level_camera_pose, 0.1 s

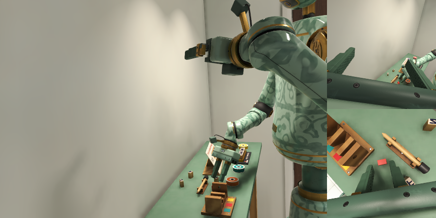R 182 491 1097, -46 84 -29, -54 0 84, 34. L 115 4 683, -33 7 94, 93 20 32, 110. Base. Camera 553, -1 17 99, 100 9 0
R545623524454584471446500584034 L529501421467507594593520532110 B500500500

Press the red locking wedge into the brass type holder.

R544627523454584471446500584034
